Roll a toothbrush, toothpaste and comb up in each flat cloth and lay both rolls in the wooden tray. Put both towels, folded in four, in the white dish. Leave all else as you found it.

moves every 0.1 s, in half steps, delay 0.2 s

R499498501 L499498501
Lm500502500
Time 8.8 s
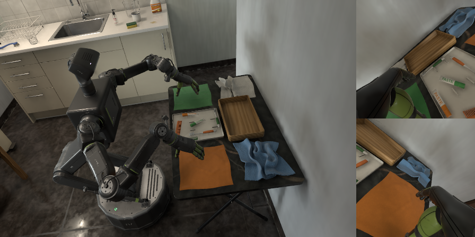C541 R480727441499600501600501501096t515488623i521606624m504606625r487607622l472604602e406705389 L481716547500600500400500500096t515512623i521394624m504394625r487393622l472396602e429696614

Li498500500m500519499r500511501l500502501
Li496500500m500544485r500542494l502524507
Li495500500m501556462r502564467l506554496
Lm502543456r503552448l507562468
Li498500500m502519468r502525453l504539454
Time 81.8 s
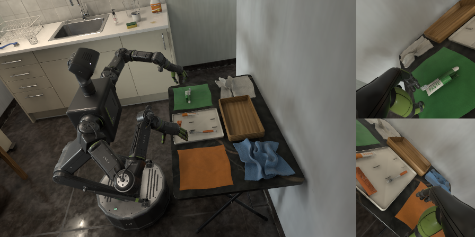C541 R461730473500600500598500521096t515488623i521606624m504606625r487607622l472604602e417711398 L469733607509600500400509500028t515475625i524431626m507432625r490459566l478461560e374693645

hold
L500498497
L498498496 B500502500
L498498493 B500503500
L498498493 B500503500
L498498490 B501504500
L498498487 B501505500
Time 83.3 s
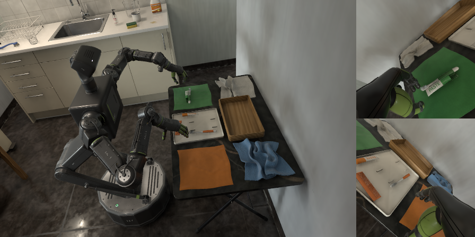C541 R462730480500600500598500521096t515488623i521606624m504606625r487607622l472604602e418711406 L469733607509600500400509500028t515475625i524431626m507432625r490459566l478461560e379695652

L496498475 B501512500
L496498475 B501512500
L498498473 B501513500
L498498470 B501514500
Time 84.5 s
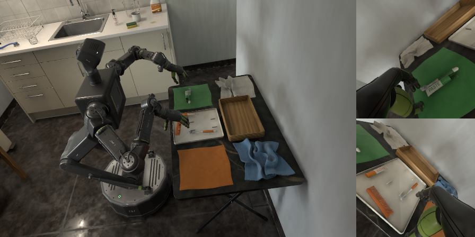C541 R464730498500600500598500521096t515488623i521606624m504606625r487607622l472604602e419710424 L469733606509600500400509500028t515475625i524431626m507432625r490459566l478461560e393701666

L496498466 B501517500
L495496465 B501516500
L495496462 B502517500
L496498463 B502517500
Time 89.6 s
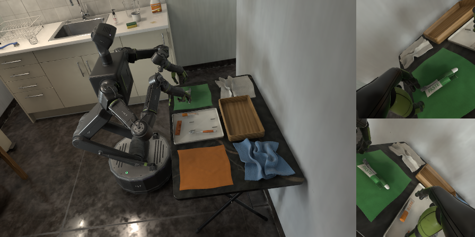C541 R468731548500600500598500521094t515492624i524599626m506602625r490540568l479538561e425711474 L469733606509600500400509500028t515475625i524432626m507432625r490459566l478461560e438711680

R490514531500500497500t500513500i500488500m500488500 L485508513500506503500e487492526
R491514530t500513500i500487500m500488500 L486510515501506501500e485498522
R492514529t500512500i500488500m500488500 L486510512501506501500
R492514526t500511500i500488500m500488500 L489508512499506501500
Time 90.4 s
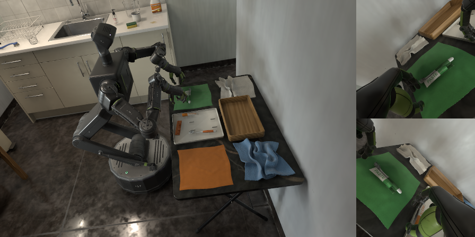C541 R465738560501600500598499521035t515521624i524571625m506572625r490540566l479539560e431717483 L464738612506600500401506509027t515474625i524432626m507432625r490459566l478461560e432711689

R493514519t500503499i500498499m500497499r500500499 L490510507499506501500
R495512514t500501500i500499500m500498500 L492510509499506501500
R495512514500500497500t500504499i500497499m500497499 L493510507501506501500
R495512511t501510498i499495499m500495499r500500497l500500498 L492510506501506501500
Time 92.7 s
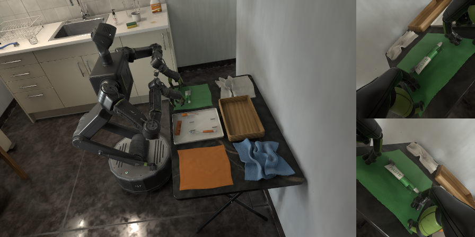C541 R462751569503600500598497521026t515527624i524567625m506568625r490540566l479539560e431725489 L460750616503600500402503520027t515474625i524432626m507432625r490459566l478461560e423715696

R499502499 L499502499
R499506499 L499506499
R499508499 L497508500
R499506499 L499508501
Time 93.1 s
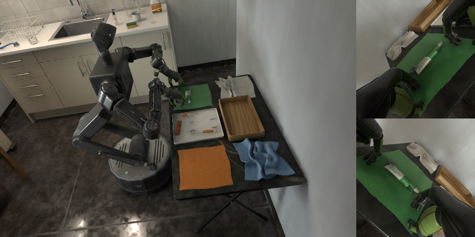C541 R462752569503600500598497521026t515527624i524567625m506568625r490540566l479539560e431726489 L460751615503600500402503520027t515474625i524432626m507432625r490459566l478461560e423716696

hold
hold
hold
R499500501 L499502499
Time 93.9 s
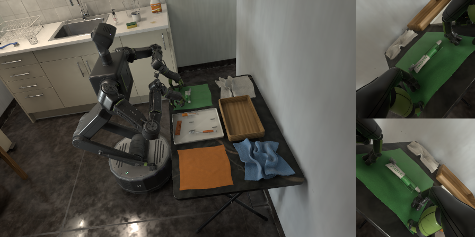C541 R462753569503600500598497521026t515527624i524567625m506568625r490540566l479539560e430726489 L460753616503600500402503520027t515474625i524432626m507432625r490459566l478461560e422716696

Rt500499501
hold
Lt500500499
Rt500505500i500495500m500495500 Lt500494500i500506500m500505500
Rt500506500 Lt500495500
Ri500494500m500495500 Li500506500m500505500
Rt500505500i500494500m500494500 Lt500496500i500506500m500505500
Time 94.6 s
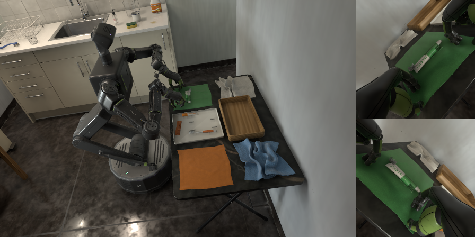C541 R462753569503600500598497521019t515530625i524564626m506564626r490540566l479539560e430726489 L460753616503600500402503520020t515471624i524437626m507435625r490459566l478461560e422716696

Rt500505500i500494500m500495500 Lt500495500i500506500m500505500
Rt500505500i500494500m500494500 Li500506500m500505500
Rt500505500i500494500m500494500 Lt500495500i500506500m500505500
Rt500505500i500494500m500494500 Lt500495500i500506500m500505500
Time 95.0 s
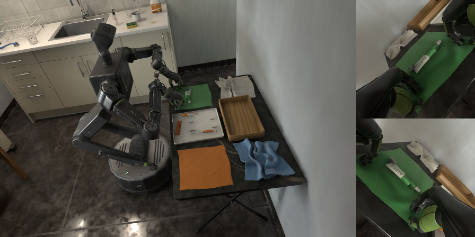C541 R462753569503600500598497521007t515536625i524557626m506558626r490540566l479539560e430726489 L460753616503600500402503520009t515466625i524443626m507441625r490459566l478461560e422716696

Rt500505500i500494500m500494500 Lt500495500i500507499m500505500
Rt500506500i500493499m500494500 Lt500495500i500507498m500505500
Rt500506500m500494500 Lt500495500m500505500
Rt500506499m500495499 Lt500494500i499504499m500506500
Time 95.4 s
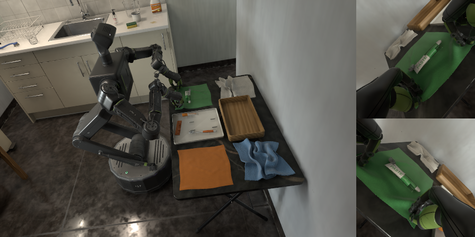C541 R462753569503600500598497521000t515540625i524551626m507551626r490540566l479539560e430726489 L460753616503600500402503520000t515461625i524450626m507447625r490459566l478461560e422716696

Rt500505498i499497499 Lt500493499m499506499
Rt501510496i498495498m499495497r500500498l500500498 Lt500495498i499500500m499503498
Rt501514495i498494497m499494496r500500497l501500497 L497504500t501489497i498503499m499506497r500500498l501499499
Lt501484495i498505498m499508496r500500497l501499497
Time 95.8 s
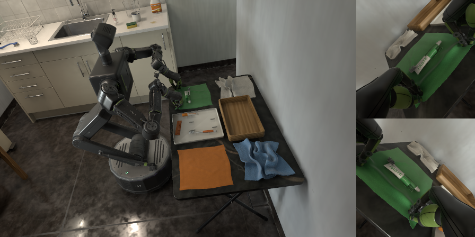C541 R462753569503600500598497521000t515541625i524548625m507548626r490540566l479539560e430726489 L460752616504600500402504520000t515461626i524452625m507449627r490459566l478461560e422716696

Ri498494498r500500497l501501497 Lt501485495
Rr500500497 Lr500500497l501500497
Rl500500498 Lr500500497l501500498
Rr500500497l500500498 Ll501500498
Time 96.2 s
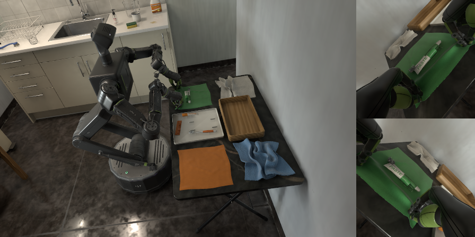C541 R462753569503600500598497521000t515543625i525548625m507548626r490540562l479540556e430726489 L460752616504600500402504520000t515460625i523453625m506448626r490459563l479460557e422716696

Rl500500498 Lr500500497l500500498
Rr500501497l500501498 Ll500500498
Rr500501497l500501498 Lr500499497l500500498
Rl500501498 Lr500499497l500499498
Rr500501498l500501498 Ll500499498
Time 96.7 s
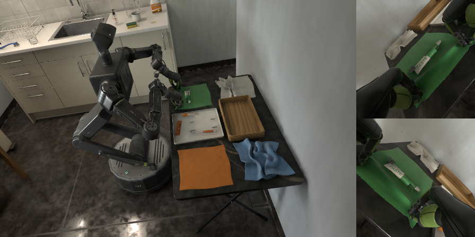C541 R462753569503600500598497521000t515542625i525548625m507548626r490541558l478541553e430726489 L460752615504600500402504520000t515460625i523453625m506449626r490459559l479460553e422716696

Lr500499498
Rr500501499 Ll500499499
Rt501509497i498497499m499496498r500501500 Lt501488496i499502499m500506497r500499500
Rt500498499i500507501m500507499r500500503l501498502 Lt501500499i502492502m500495499r500500503l501501503
Rt500485500i500519501m500514499r500498508l500499505 L500502500t500513499i501481501m500485499r500502508l501502507
Rt501483500i500517500m501520500l500498505 Lt500518499i500483500m499482499l500501505
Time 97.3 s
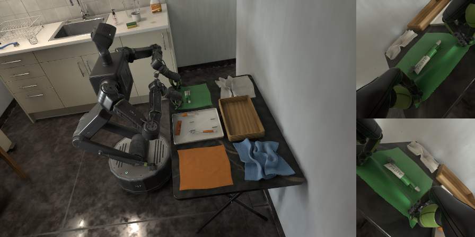C541 R462753569503600500598497521000t515542625i524548625m507549626r490542556l478542551e430726489 L460752616504600500402504520000t515460625i523452625m507448626r490458557l478459551e422716696

Rt500479500i500518499m499517501l500499504 Lt500520500i500484500m500484500r500501503l500501503
Rt500483499i499513499r500500503l500500502 Lt500517499i499490500m500492500r500500502l500500502
Rt500487499i499507500l501500502 Lt500512499r500500502l501501502
Rt500491499i500502500 Lt500508499l500500502
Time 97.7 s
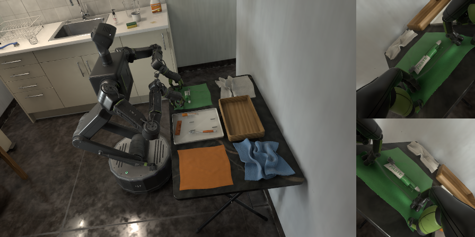C541 R462753569503600500598497521028t515525624i524568626m507569625r490540564l478539557e430726489 L460753616503600500402503520029t515475624i524433626m506430625r490460564l478461557e422717696

Rt499495499l500500502 Lt500504500
Rt499499500i500499500m500499500l500500502 Lt500501501i500502500m500501500
Rt500510500i499497499m500496499r500500499l500500501 Lt500492500i500504499m500503499r500500499
Rt501519499i499493499m500493498r500500497l501500498 Lt501484499i500507498m500506498r500500497l501500497
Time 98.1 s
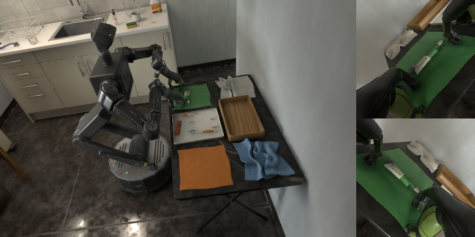C541 R462754569503600500598497521041t515515623i524572625m506571625r490540566l479539559e430726489 L460753616503600500402503520040t515484623i523429626m506429625r490460566l478461559e422717696

Rt502526495i499489497m500490496 Lt501479497i499509498m500508498
R500498500t501519496m500492497r500500497 Lt500500501i500496501m500497501r500500501l500500501
Rt500507498i500496499m500496499r500500497l500500498 Lt499508502l500500502
Rt499496502i500500501m500499501l500500498 Li501492501
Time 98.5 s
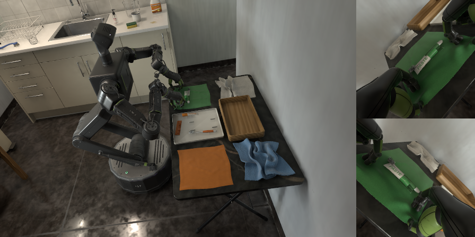C541 R462754569503600500598497521012t516536621i523563623m506562623r491540563l479539557e430726489 L460753616503600500402503520016t516467622i523437624m506435624r490460563l479461557e422717696

Rt499493503i500502502m500501502r500500497l500500498 Lt500507501
R500498500t499493503r500500497l500501498 Lt500505501
Ri501500501r499501498l500501498 L500500500
Rt500497501m500500501r499502500
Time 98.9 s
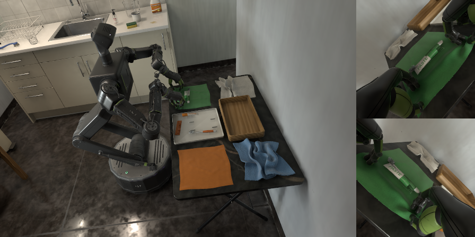C541 R462754569503600500598497521011t516535622i523562624m506561623r491540560l479540555e430726489 L460753616503600500402503520033t515476624i524429625m506429625r490460566l479461559e422717696

R500498500t500498501r499501501l500500501 L499500499t500503500
Rt500498501r500501503l500499502 L499500499
Rr500500503l501499503 L500500500
Rr500500503 Lt501501500
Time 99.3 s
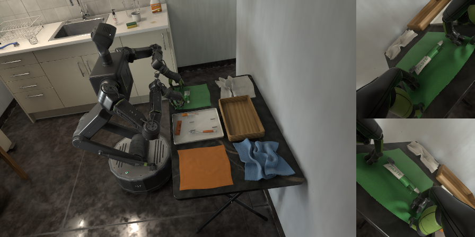C541 R462753569503600500598497521015t515531624i524562625m506561625r490541559l478540554e431726489 L460753615503600500402503520035t515479624i524429625m506429625r490460566l479461559e423716696

R500498500l501500502 L500500500
R500500500500500503500t500499500r500500502 L500500500500500503500
R501502499500500506500l500500501 L500502500500500506500
R501504499499500507500 L501504499500500506500t500500501
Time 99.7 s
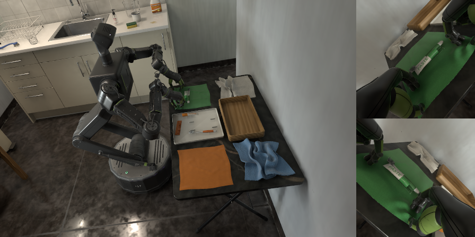C541 R462753569503600500598497521016t515531624i524562625m506561625r490541563l479540557e431726489 L460753616503600500402503520036t515479624i524429625m506429625r490460566l479461559e423716696

Rr500499501l500500501 L501502499500500506500
R500502500500500503500 Lt500499500
hold
Lt500498499
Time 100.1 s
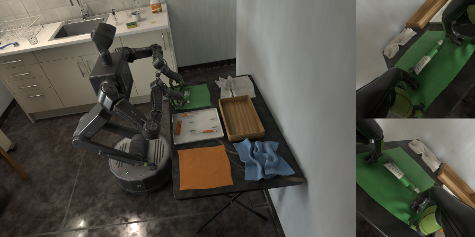C541 R463754569499600500598501521016t515530624i524562625m506561625r490540564l479540558e431726489 L461753615499600500402499520035t515479625i524429625m506429625r490460566l479461559e423716696

Li500499501
Rt500503500i500499500m500498500 Lt500495500i500503500m500504500
Rt501509498i499496499m500495499r500501498l500500498 Li500504500
Rt501515495i499493498m500493497r500500497 Lt500496500i500505500m500505500
R499502499t501514495i499493498m500493497l501500498 L497504500t500496500i500504500m500505500
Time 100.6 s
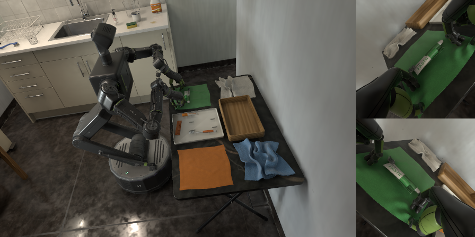C541 R463754569499600500598501521012t515533624i524560625m506559624r490540564l479540558e431726489 L461753615499600500402499520028t515475624i524431625m506432625r490460566l479461559e423716696

Rr500500497l501501498 Lt500496500i500504500
Rt500504499r500500497l501501498 Lt500496500i500504500m500505500
Rt500504499i499497499l500500498 Lt500496500i500504500m500505500
Rm500497499r500501497l500500498 Lt500496500i500504500m500505500
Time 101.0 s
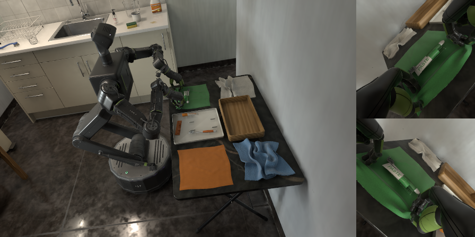C541 R463754569498600500598502521000t516543620i523556623m506554622r490540561l479540555e431726489 L461753615499600500402499520020t515471624i524436625m506437625r490460566l479461559e423716696

Rt500505498i500496499m500496499l500500498 Lt500496500i500504500m500505500
Rr500501498l500501498 Lt500495500i500504500m500505500
Ri500496499r500501498l500501498 Lt500495500i500504500m500505500
Rt500505499i499496499 Lt500495500i500504500m500505500
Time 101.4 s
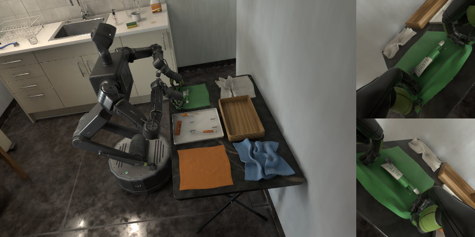C541 R463754569498600500598502521000t516544620i523555623m506553623r490541558l479541553e431726489 L461753615499600500402499520010t515467624i524441625m506443625r490460566l479461559e423716696

Rm499496499 Lt500495500i500504500m500505500
Rt500506499r499501499 Lt500495500i500504500m500505500
Ri499495499m500496499 Lt499495500i500504500m500506500
Rt501507498m500496498 Lt499494500i500505500m500506500
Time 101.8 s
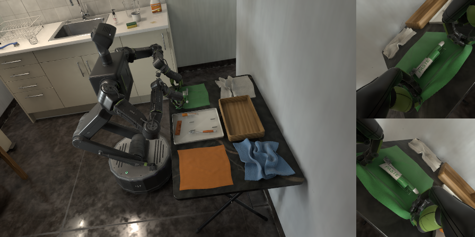C541 R463754569498600500598502521000t516544621i523554623m506552623r490542556l478541551e431726489 L461753615499600500402499521001t516462625i524445625m507447626r490460566l479461559e423716696

Rm500495498 Li500506499
Rt501508497i499495498r500501500 Lt499497499i499507499m499501499
Lt499492497i499504498m499505497
Rm500495498 Lt500485495i497506498m499509496r500500498l500500499
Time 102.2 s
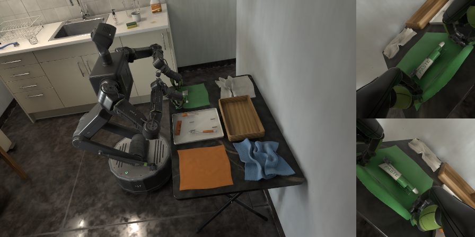C541 R463754569498600500598501521000t516545622i523552624m506551623r490543556l478541551e431726489 L461752615499600500402499520000t516462626i525448626m507449627r490460566l479461559e423716696

Lt501478492i497508497m499512495r500500497l501500497
Lt501477491i497510496m498512494
Lr500500497
Lr500500497l500500498
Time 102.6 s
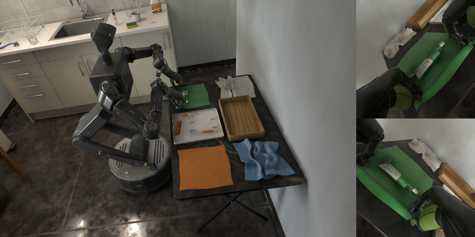C541 R463754569498600500598502521000t516544622i523552624m506551623r490543556l478541551e431726489 L461753615499600500402499520000t517461626i524449626m508451627r490460563l479461557e423716696

Ll500500498
Lr500500497l500500498
Ll501499498
Lr500499497l500499498
Ll500499498
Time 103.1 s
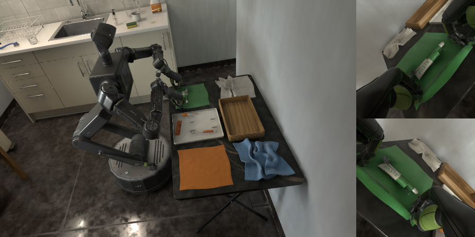C541 R463754569498600500598501521000t516544622i523552624m506551623r490543556l478541551e431726489 L461753615499600500402499521000t516461625i525450625m506451626r491460559l479460554e423716695

hold
Lr499499499l500499499
Ll500499499
Lr499499499
Lr500499499l500499499
hold
R499498499 L499502501r500498499
R501492499 L500496503
R501488499 L500492503
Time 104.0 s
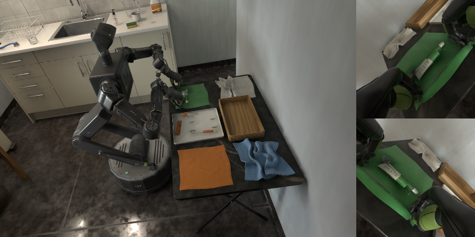C541 R463754569498600500598502521000t516544622i523552624m506551623r490543556l478541551e431726489 L461753615499600500402499521000t516461625i524450625m506451626r490458556l478458551e424716695

R501486501 L500488500
R500486500i499495499 L501484499
R500484500t501508497 L501484499e507486498
R500484500 L500486500
